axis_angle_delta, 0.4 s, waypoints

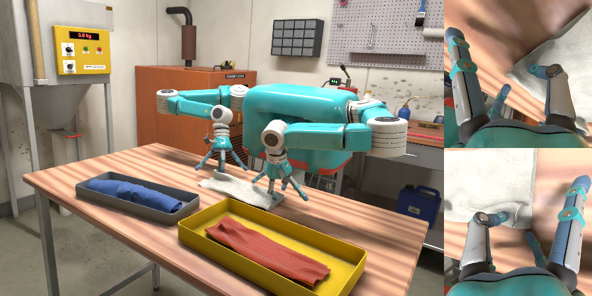R 337 -132 26, 28 28 -92, -65 -65 -39, 42, tips 0 -28 123, 93 0 112, 0 28 123, -92 0 112. L 355 123 26, -30 0 -96, 95 1 -30, 42, tips 0 28 123, 92 0 112, 0 -28 123, -97 0 108. Base. Camera 1237 571 450, -75 -59 -28, -63 78 4

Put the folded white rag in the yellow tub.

right position: -0.5 0.2 1.2; rotation: -0.62 -0.78 -0.02 0.1; thumb: 0.0 0.0 0.0; index: 0.3 0.0 -0.4; middle: 0.0 0.0 0.0; ring: -0.4 0.0 -0.4
left position: -0.3 -0.1 1.1; gripper: 4.2; thumb: 0.0 0.0 0.0; index: 0.4 0.0 -0.4; middle: 0.0 0.0 0.0; ring: -0.1 0.0 0.0
base: 0.0 0.0 0.0
